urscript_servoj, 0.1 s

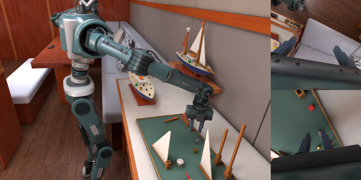R joints 76 71 -103 64 99 -64 109, 430 -575 71, 0 1 -100, 88 -47 0, 31. L joints 90 122 -60 131 -69 111 -168, 174 458 360, 1 -1 -100, 0 100 -1, 110. Torso joints 485. Base. Camera -106 -1139 629, 33 83 -44, 93 -36 2
servoj([1.3251, 1.2416, -1.7987, 1.1127, 1.7203, -1.1226, 1.9037]) # right
rq_move(183) # right
servoj([1.5631, 2.1358, -1.0521, 2.2787, -1.2058, 1.9416, -2.9261]) # left
rq_move(0) # left
set_torso([0.485])
set_base([0.000, 0.000, 0.0000])

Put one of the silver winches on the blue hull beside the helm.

servoj([1.2691, 1.1885, -1.7837, 0.9706, 1.7723, -1.0986, 1.7995]) # right
set_base([0.000, 0.000, -0.0003])
